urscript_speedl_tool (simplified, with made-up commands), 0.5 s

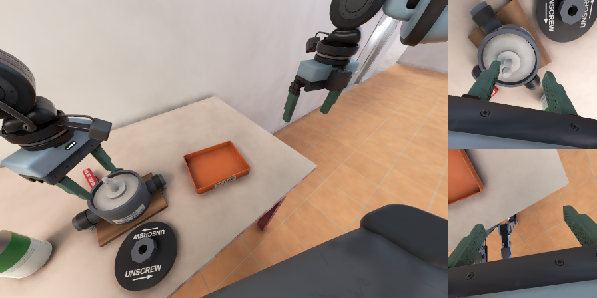R 217 214 340, 0 100 0, 95 0 31, 110. L -273 278 177, 1 100 -1, -17 -1 -99, 61. Base. Camera 463, 0 72 70, 100 0 0

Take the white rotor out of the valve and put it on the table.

right: speedl(in_tool([0.000, 0.000, 0.000, 0.00, 0.00, 0.00]), a=5)
right: rq_move(0)
left: speedl(in_tool([-0.041, -0.037, 0.114, 0.01, 0.01, -0.04]), a=5)
left: rq_move(115)
set_base([0.000, 0.000, 0.000])
